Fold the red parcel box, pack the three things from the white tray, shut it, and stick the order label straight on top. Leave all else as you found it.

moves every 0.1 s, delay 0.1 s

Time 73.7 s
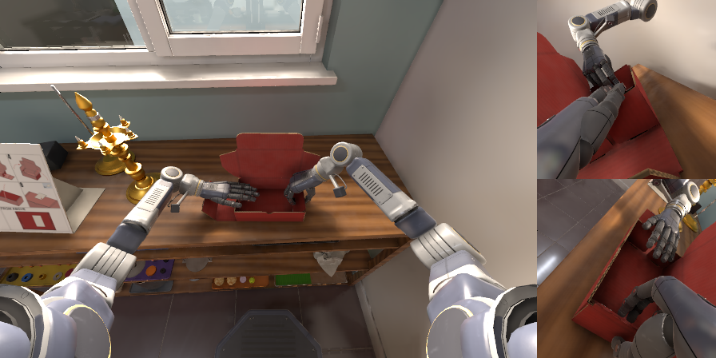C550 R527650347503600500400503504024t515528623i523566625m506567624r490541562l479540556e591607285 L468660346548587490412548499029t553395574i527357597m504346602r482355597l461378586e410616281 E500550

R502505499500499500500t501512497i499492498m499493498 Lt499501500l497502500
Rt501514496i499491498m499493498r500500499 Ll497502500
R502504499t501515496m500493498 Lt499500501l497502500
Rt501516496i499491498m500492498l500500499 Lt502501501l497501499
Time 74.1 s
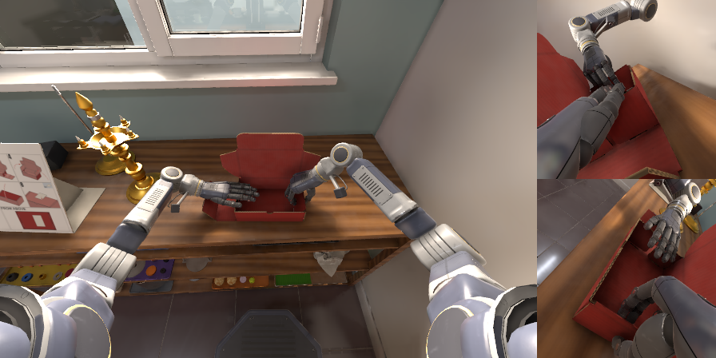C550 R527651347503600501400503503020t515529623i523564625m506565624r490542561l478541555e591607285 L468660346548587491412548499029t551395574i527357597m504346602r482355597l460377586e410616281 E500550

Rt501517495i499490497m500492497 Lt501501501l497501498
Rt501519495i499490497m500491497r500500499 Lt499500501l497500497
Rt501520494i499489497 Lt500501502l498499496
Rt502521493i499489496m499490496l501500499 Ll500500499
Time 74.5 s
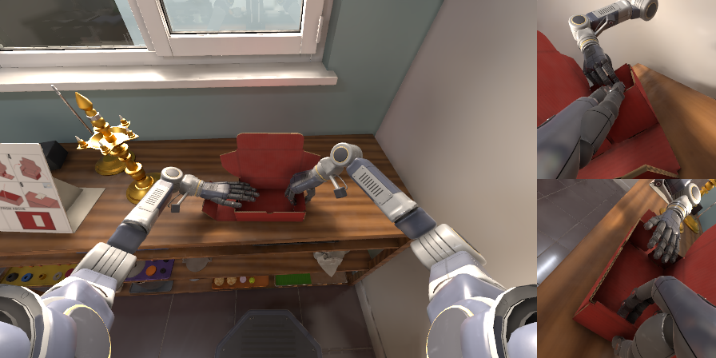C550 R527651347503600501400503503020t515529623i523563625m506564624r490542560l478540555e592607285 L468660346547587489412548498028t553395572i527357597m504346602r482355597l458378585e410616281 E500550

Lt498501504l502501502
Rt502522493i498488496m499489496r500499499 Ll502501503
Rt502523492i498488496m500489495 Lt496501504
Rt502524491r500500499 Lt496502504l501500502
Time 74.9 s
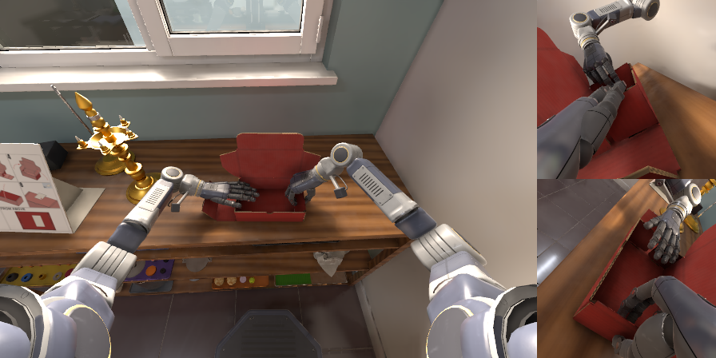C550 R527651347504600501400504503018t515530623i524562625m506563625r490542559l479540554e592607285 L468660346547587488412547497029t555395573i527357597m504346602r482355597l459377584e410616281 E500550

Rt502525491i498487495m500488495r500500499l500501499 Lt496502504
Lt495501504l501501502
Rt502526490i498485494m499487494 Lt497501503l501501501
R501502499499500503500t501515496i499492498m499493497 Lt498501503l500501502
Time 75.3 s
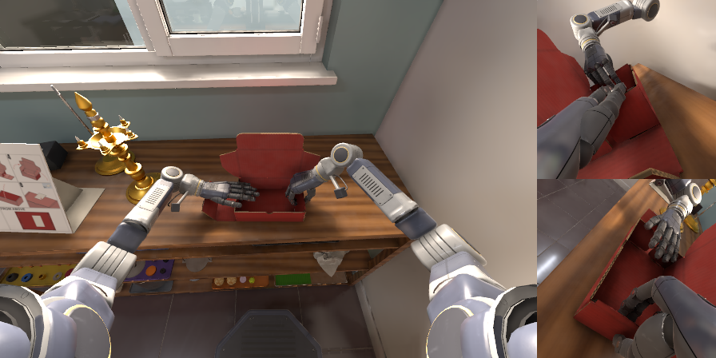C550 R527651347503600501400503503016t515531623i524562625m507563625r490543558l479541553e591607285 L468660346547587489412548498030t553396575i527357597m504346602r482355597l460375583e410616281 E500550

R502501498499499511500t500501500i500499500m500499500 Lt497500503l500502503
R503500498500499517500t500498500i500502500m500502500 Ll500502502
R504499498500498518500i500502500m500503500 Lt495500502
R503499498500498515500 Lt497501502
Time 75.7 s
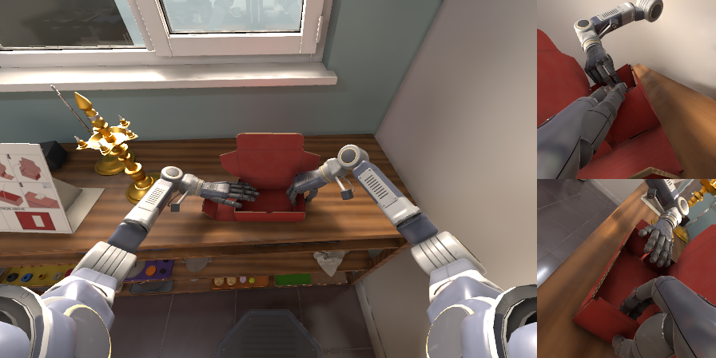C550 R527650346486599501401486502022t514528624i524565625m506565625r490543558l479541553e591612279 L468660346548587489412548498029t553396576i527357597m504346602r482355597l461376584e410616281 E500550

Lt500501501l499502501
R501504499499500502500 Lt498500501l499502502
R501509499m501499500e500500500 Lt497499501
R501515499t501501499r500500501e499501499 Ll499501500
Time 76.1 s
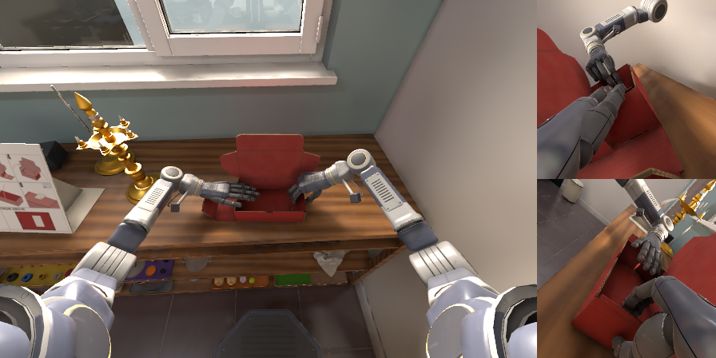C550 R527650346476597501403476500024t514527623i524566625m506566625r490543558l479541552e591613278 L468660346548587490412548498029t551396576i527357597m504346602r482355597l461377586e410616281 E500550

R502521499i499498499e497504498 Lt498500500l499501499
R502523499t501502499e496505498 Lt501501500l499500499
R503523499t501501501m499499500r500497510l500498507 Lt502501500l499500498
R503523498t501507500i500496500m499496499r500497508l501498506 Ll499499497
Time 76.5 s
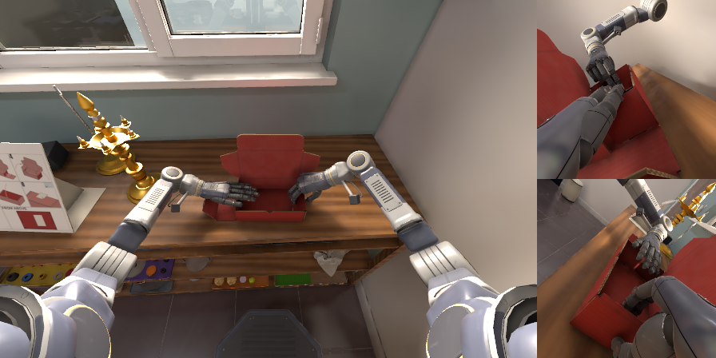C550 R527651348476597504403476500024t515526623i524565625m507566625r490544556l478541552e591614279 L468660347548587490412548498028t550395575i527357597m504346602r482355597l460378586e410616282 E500550

Rt501515497i499493498m499493497r500498506l501499502 Ll499498496
Rt501516496i499492498m500493497r500499503l501501498 Lt499500501l499498495
Rt501510498i499496499m500497499r500500501 Ll499498495
Rt500506498i500499500m500500501r500499500l500500498 Ll500498495
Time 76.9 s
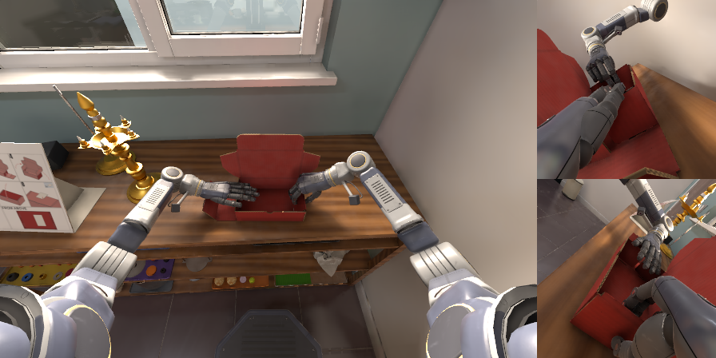C550 R528651348476597505403476499019t516528624i523562624m506562623r490543557l479540556e591614279 L468660347547587489412548498028t552395574i527357597m504346602r482355597l459376584e410616282 E500550

Rt500504499i500501500m500502501r500499500l500500498 Ll500498495
Rt500502500m500502501r500499501l500500498 Lt499501502l500498495
R504522498t500502500i500502500m500502500r500498503l500501498 Ll499498495
Rt500502500m500502500r500498504l501500500 Ll499498495
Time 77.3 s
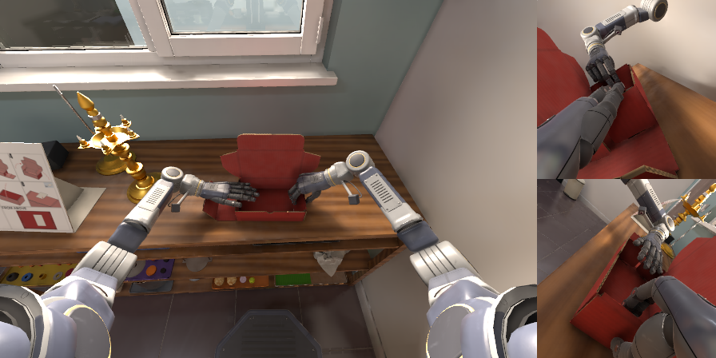C550 R527651348477597504403477499024t515525624i523564624m506564625r490544555l478540554e591614279 L468660346547587489412548498028t552394573i527357597m504346602r482355597l460373580e411616282 E500550

Rt500501500i500501501r500498505l501500501 Ll499498495
Rt500503499i500499500r500498506l501499502 Ll499499495
R504519498495501501500t501511498i500495499m500496499 Ll499499496
R504513498t502524493i499488496m499489496 Lt499502503l500502501
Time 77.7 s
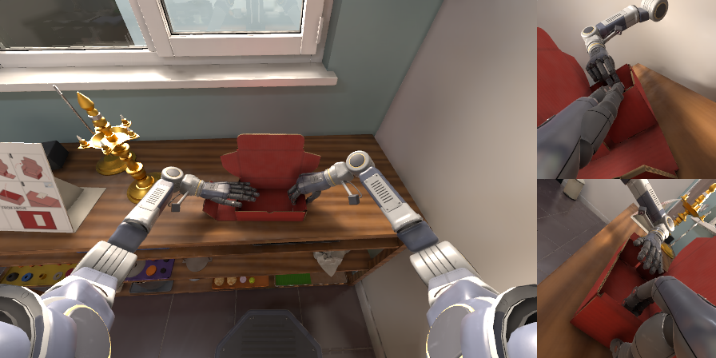C550 R527651348477597504403477499026t515524624i523566625m506566625r490543555l479540555e591614279 L468660346547587488412547497028t551394573i527357597m504346602r482355597l459371577e411616282 E500550

R504506498t504536486i498482494m499484493r500499503l500501499 Ll501503505
R503500499t504537484i498483494m499485493r500499501l500501498 Lt499502504l501504507
R502497499t505537483i498486495m500488495r500499499 Lt500502504
R502497499t505537483m500489496r500499499l500501498 Ll500502503
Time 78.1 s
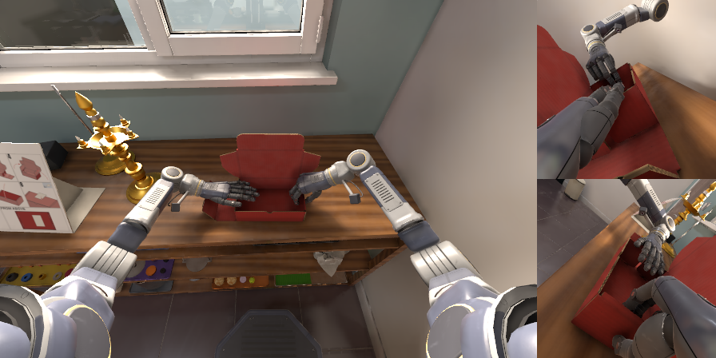C550 R528650346478598502402478499011t515530623i523556623m506556621r490544558l478540554e591613278 L468660346547587488412547497028t552395573i527357597m504346602r482355597l460375582e410616281 E500550

Rt505538482i497486495m499488495r500499499l500501498 Lt498502504l500502503
Rt505538482i497484494m498486494l500501498 Ll500501502
R500498499t505538481m499485493r500499499
Ri498484493 Lt499502503l501501502
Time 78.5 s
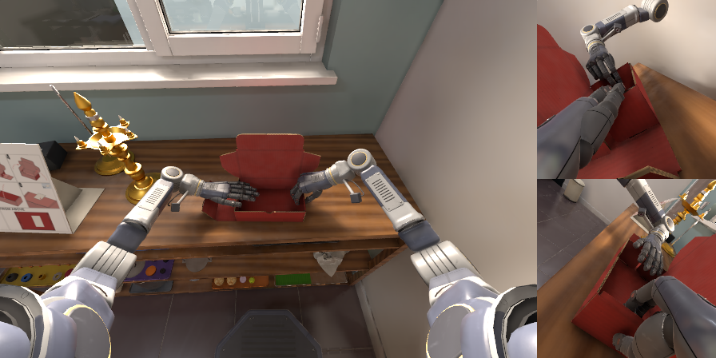C550 R528649346477597501403477500009t515532624i522556624m504555623r490544557l478541552e591613278 L468660345547587488412547497029t551395574i527357597m504346602r482355597l460376584e410616281 E500550

Rt506539481r500499499
Lt500501503l501502503
R501502500 Lt501501503
R501508499
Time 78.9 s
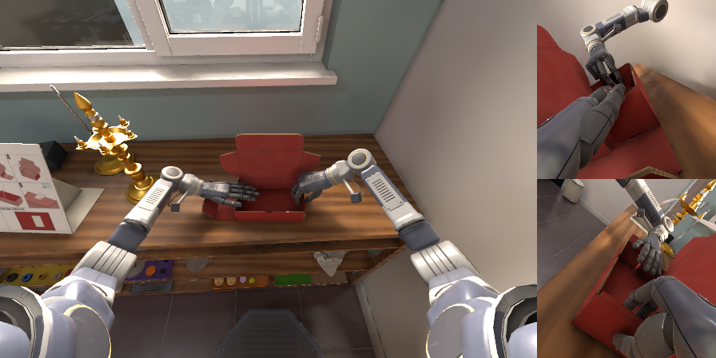C550 R528649346477597501403477500008t515531624i525554624m502554623r490544556l478542551e591613278 L468660346547587488412547497029t552396575i527357597m504346602r482355597l461376584e410616281 E500550

R502512499 Lt497501502l500504504
R503517499 Lt498501501l500504504
R503521499 Lt500501501
R503522499 Lt499500502l500500499
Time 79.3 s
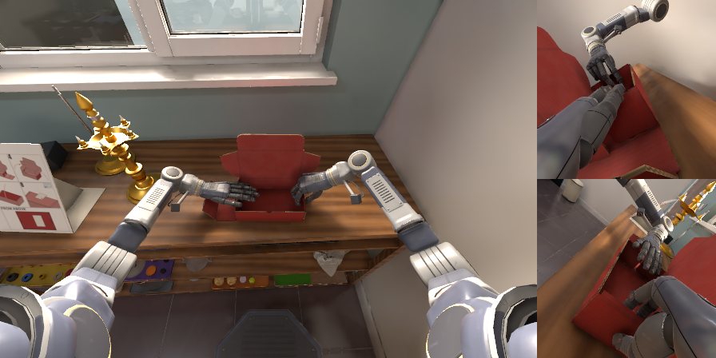C550 R528650347476597503403476500007t515532624i525554624m502553623r489544556l478542551e591614278 L468660346547587488412547497029t550395575i527357597m504346602r482355597l460379587e410616282 E500550

Lt499500502l500499498
R503521499 Ll500499499
Lt499501502l500499499
Lt500502502
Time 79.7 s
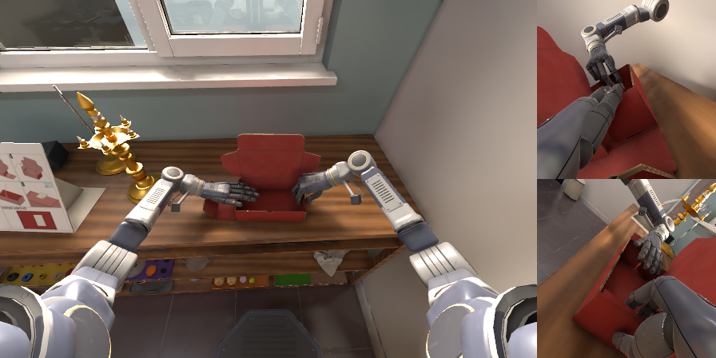C550 R529651348477597504403477499004t516533624i525551623m502551622r489545557l478542551e591614279 L468661346547587488412547497028t550394574i527357597m504346602r482355597l460378586e411616283 E500550

Lt501502502
Rt502524491i497493497m502494496r500499500 Lt503503502
Rt500504499i499499499m501499499r500500501 Lt504503503
Rt500499500i500501500m499501500 Ll500499500
